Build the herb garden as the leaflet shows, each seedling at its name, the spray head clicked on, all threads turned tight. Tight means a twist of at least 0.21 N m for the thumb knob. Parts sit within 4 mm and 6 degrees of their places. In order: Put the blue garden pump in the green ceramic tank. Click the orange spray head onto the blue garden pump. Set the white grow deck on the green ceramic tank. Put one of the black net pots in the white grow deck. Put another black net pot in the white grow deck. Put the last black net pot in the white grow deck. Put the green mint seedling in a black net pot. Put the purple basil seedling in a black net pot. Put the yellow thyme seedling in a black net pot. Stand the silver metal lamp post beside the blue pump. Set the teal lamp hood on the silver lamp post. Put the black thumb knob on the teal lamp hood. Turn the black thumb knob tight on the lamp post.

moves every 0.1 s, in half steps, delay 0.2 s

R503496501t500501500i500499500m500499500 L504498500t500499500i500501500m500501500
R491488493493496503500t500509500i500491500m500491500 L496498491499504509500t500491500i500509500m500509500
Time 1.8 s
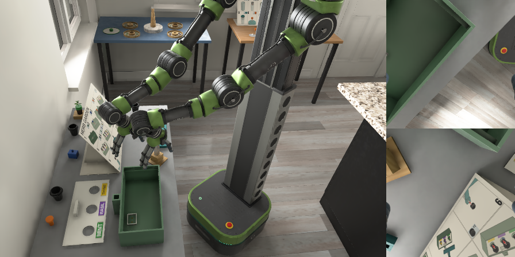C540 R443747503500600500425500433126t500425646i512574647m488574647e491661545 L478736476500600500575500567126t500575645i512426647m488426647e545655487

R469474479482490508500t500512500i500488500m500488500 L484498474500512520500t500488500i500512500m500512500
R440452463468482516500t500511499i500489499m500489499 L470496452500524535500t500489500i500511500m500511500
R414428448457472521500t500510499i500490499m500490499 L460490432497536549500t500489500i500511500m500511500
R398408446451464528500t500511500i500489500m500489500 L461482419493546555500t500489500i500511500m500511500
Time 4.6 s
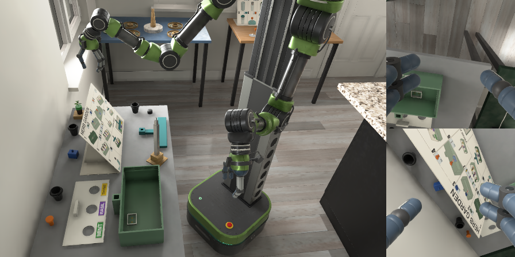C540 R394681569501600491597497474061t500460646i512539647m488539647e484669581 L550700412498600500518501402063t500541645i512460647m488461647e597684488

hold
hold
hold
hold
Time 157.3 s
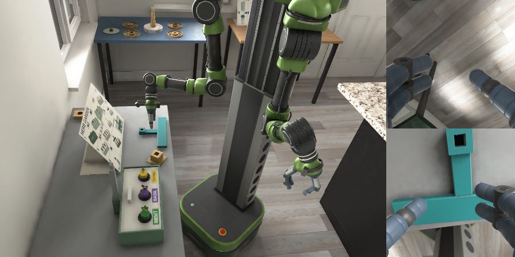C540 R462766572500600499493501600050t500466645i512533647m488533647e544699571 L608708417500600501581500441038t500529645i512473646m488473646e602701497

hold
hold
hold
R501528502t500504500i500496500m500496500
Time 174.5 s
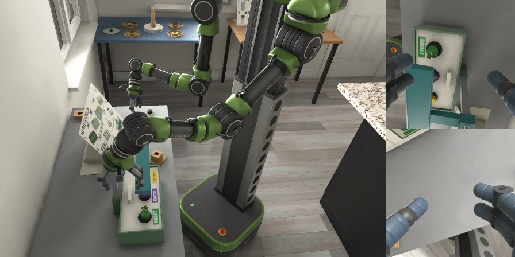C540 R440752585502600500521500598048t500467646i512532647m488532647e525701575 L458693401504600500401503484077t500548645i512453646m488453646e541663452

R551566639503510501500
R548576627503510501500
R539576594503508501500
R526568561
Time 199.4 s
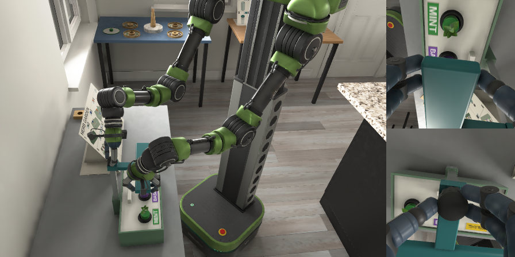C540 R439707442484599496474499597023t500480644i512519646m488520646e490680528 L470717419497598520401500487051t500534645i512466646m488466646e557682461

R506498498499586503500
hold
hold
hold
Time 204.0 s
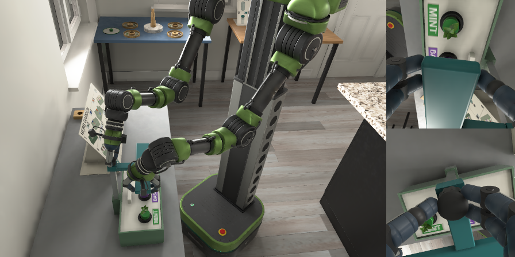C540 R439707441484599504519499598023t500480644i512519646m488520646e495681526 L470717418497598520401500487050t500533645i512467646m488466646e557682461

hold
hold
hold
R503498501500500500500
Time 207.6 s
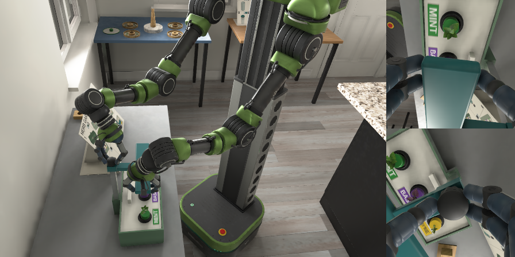C540 R440707442496599483403500524025t500479645i512521646m488521646e479669521 L470717418497598520401500487050t500533645i512467646m488466646e557682461

R504498500500608500500m500493498
R504498500498622501500
R506498499498626501500t500509497i500492498m500492498
R506498499498628501500t500510496i500491497m500491497
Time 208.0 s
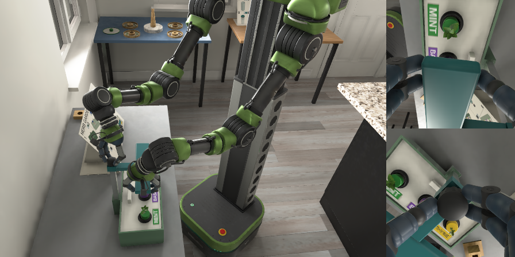C540 R439707442489599487422499562024t500479644i512520646m488520646e484675525 L470717418497598520401500487050t500533645i512467646m488466646e557682461

R506498498498628501500t500511496
R506498498499628503500t500512496i500489497m500490497
R506498498499618503500
R506496498499582503500
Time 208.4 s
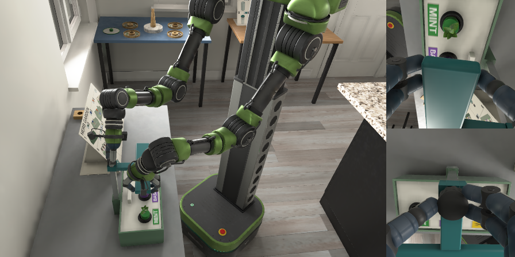C540 R439707442484599498485500599023t500480644i512520646m488520646e492681528 L470717418497598520401500487050t500533645i512467646m488466646e557682461

hold
hold
hold
hold
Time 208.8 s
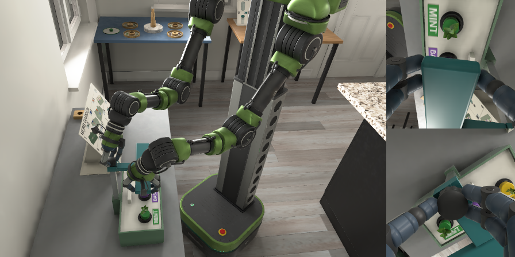C540 R439707441484599506537500593023t500480644i512520646m488520646e496681525 L470717418497598520401500487050t500533645i512466646m488466646e557682461

R503498501500500500500
hold
hold
hold
R501498502500500500500
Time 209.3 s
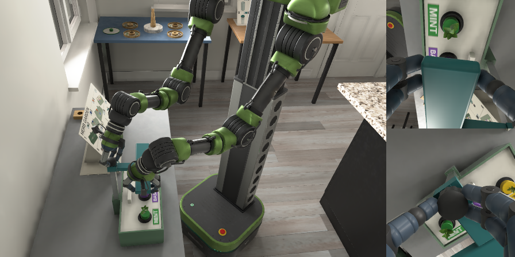C540 R439707441484599506539501592023t500480644i512520646m488520646e496681525 L471717418497598520401500487050t500533645i512466646m488466646e557682461

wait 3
R505498502500496500500t500510497i500490497m500491498
R508498503502490499500t500505499i500496499m500496499
R508498503502470499500t500499500i500501500m500501500 Lt500487497i500512497m500512498
R506498504502446499500t500499500i500502500m500502500
R506498504500416500500i500501500
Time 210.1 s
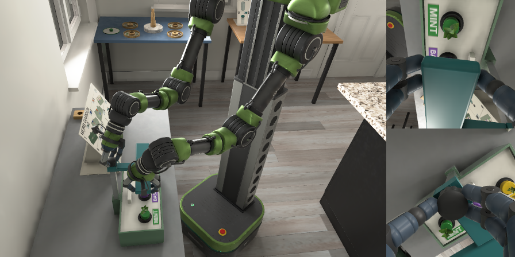C540 R439707441484599506537501593023t500479644i512520646m488520646e496681525 L470717418497598520401500487050t500533645i512466646m488466646e557682461

R502498506500394500500
R501498506500380500500 Lt500486497i500512498
R498498505499374498500
R499498503499372498500t500501499i500498499
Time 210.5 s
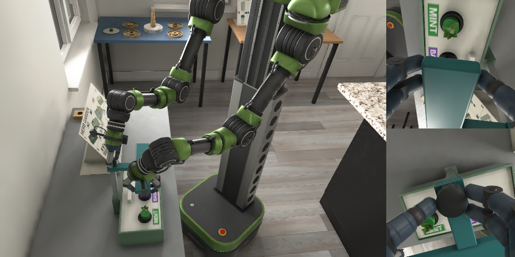C540 R440707442483598499488499599027t500478644i512523647m488521646e492681528 L471717418497598520401500487050t500533645i512467646m488466646e557682461

R499498503499370498500
R499496503499372498500
R499496503499378498500
R502496504499414498500
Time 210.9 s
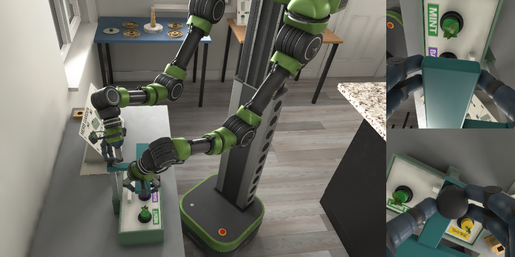C540 R440708442487598489430499571027t500478644i512522646m488522646e486677526 L470717418497598520401500487050t500533645i512466646m488466646e557682461

R502496504499454498500
Rt500501500
hold
hold
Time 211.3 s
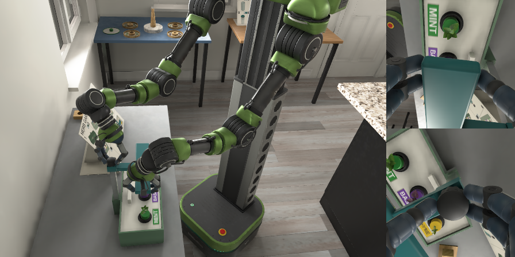C540 R440707442496598483403500523027t500478644i512522646m488522646e480669521 L470717418497598520401500487050t500533645i512466646m488466646e557682461

R503498501500502500500t500499501
R503498501500510500500t500503500i500496499m500496499
R503498501500530500500t500508498i500493498m500492498
R503498501500554500500t500510497i500491498m500491498
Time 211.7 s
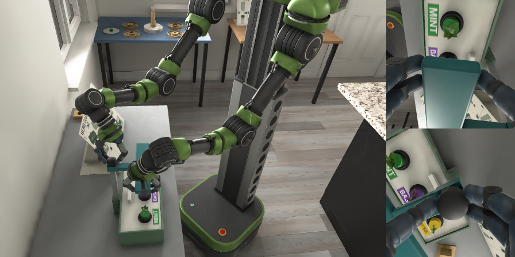C540 R439707442496598483403500523027t500477644i512522646m488522646e479668521 L470717418497598520401500487050t500533645i512466646m488466646e557682461

R504498500500584500500t500508498i500493499
R505498502500606500500
R506498499500620500500
R506498499498626501500t500508498i500493498m500492498
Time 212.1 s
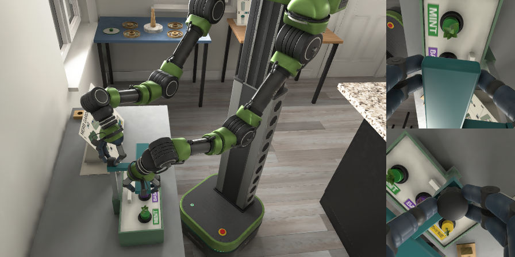C540 R439707442491599486416500554023t500479644i512520646m488520646e482673523 L470717418497598520401500487050t500533645i512467646m488466646e557682461

R506498498498628501500t500510497i500492497m500491497
R506498498498628501500t500511496i500490497m500489497
R504498498499628503500
R504498498499620503500t500511496
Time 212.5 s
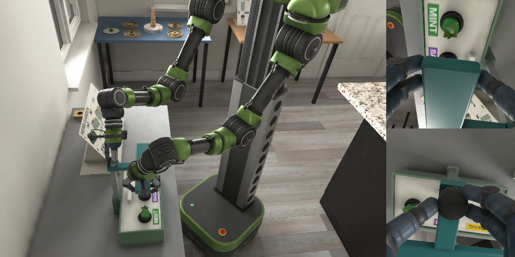C540 R439707442484599496474499596023t500480644i512520646m488520646e490680528 L470717418497598520401500487050t500533645i512467646m488466646e557682461

R506498498499586503500
R506498498499546503500
hold
R505498502
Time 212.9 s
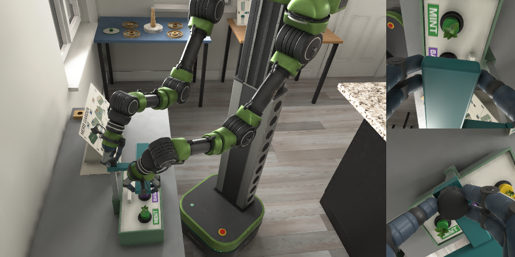C540 R439707441484599506535500594023t500480644i512519646m488520646e496681526 L470717418497598520401500487050t500533645i512466646m488466646e556682461

hold
hold
R503498501500500500500
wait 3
R501498502500500500500
hold
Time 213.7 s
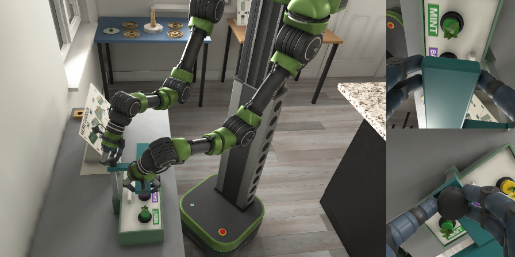C540 R439707441484599506539501592023t500480644i512519646m488520646e496681525 L470717418497598520401500487050t500533645i512466646m488466646e557682461

Rt500510497m500491497
hold
R503498503t500507498i500493498m500493498
R505498502500496500500t500502499i500498499m500498499
R508498503502488499500t500499500i500501500m500501500
R508498503502468499500t500498500i500502500m500502500
R506498504502444499500
R504500505500414500500
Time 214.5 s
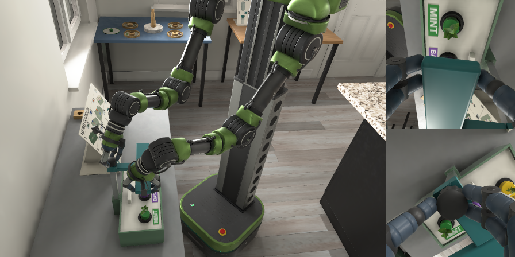C540 R439707441484599506535500593026t500478645i512521646m488521646e496681525 L470717418497598520401500487050t500533645i512466646m488466646e556681461

R502498506500392500500
R501498506500378500500
R498496505499372498500
R497498503499372498500
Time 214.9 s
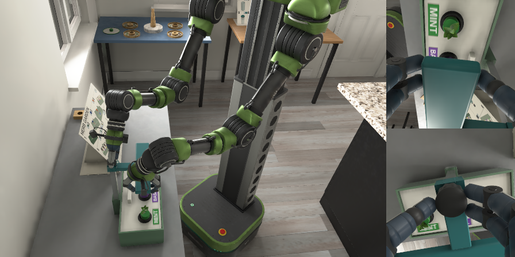C540 R440707442483598499486499599028t500477645i512522647m488522646e494682528 L471717418497598520401500487050t500533645i512467646m488466646e556681461

R499498503499372498500
R499498503499372498500t500501500
R499496503499380498500
R501496502498418496500
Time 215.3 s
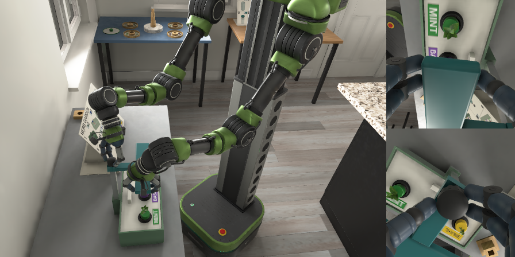C540 R440708442488598487422499563028t500477644i512522647m488522646e486677526 L470717418497598520401500487050t500533645i512467646m488466646e556681461

R503496503499458498500i500501500m500501500
Rm500501500
Rm500501500
hold
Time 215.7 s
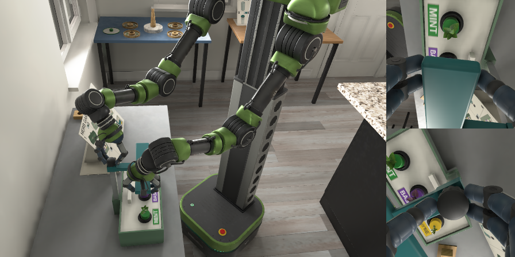C540 R440707442496598483403500522028t500478645i512523647m488523647e480669521 L470717418497598520401500487050t500533645i512466646m488466646e556682461

Rt500499501i500499500
R501498502500502500500m500499500
R501498502500504500500t500505499i500495499m500495499
R503498501500520500500t500511496i500491497m500491497
R503498501500542500500t500513495i500489497m500489497
